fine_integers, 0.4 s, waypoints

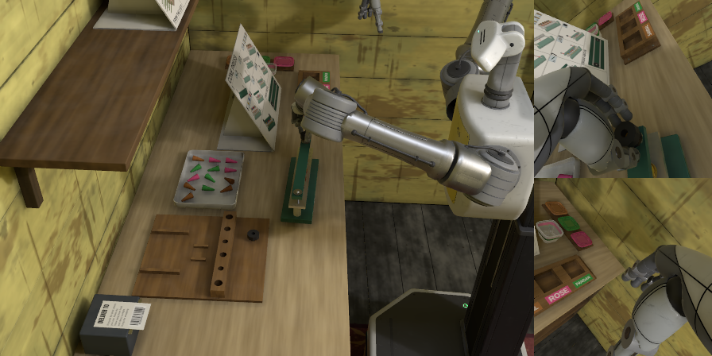R 347 -610 332, 0 0 -100, 42 -91 0, 104, tips 9 -10 133, 25 112 135, 7 113 135, -11 113 131. L 527 -224 125, 0 1 -100, -28 96 1, 36, tips 14 -25 134, 26 -77 136, 7 -77 136, -11 -43 70. Base. Camera 447 1370 1189, 10 -78 -61, -99 -12 0
34653,-61017,33176,-30668,-6779,-41,10370,876,-995,13308,2489,11224,13492,652,11268,13535,-1138,11307,13135,52663,-22406,12490,4488,-31058,-163,3622,1430,-2470,13427,2597,-7694,13596,673,-7730,13571,-1059,-4340,7032,0,0,0

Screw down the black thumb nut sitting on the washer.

34717,-60927,33171,-30677,-6784,-34,10370,877,-993,13308,2491,11221,13493,655,11266,13535,-1140,11305,13136,52520,-22417,12465,16007,-27019,-85,3619,1413,-2476,13445,2598,-7680,13595,672,-7748,13567,-1059,-4346,7088,-5,6,2
